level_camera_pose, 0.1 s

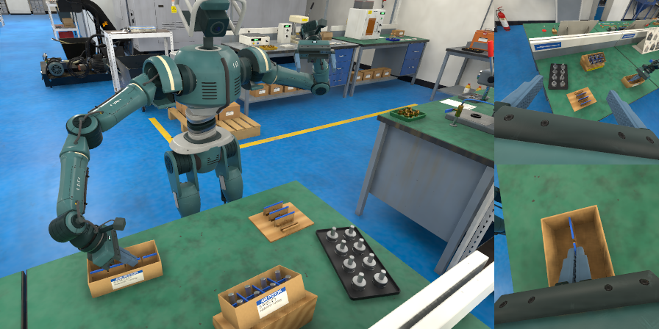R -293 681 607, 52 81 26, 44 0 -90, 2. L 248 239 1083, 0 48 -88, -100 4 2, 110. Base. Camera 726, 2 51 86, 100 -4 0
R427670402552581526544500410002 L562560521500548412400504502110 B500500500

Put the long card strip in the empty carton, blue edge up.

R427671402552581526544500410000
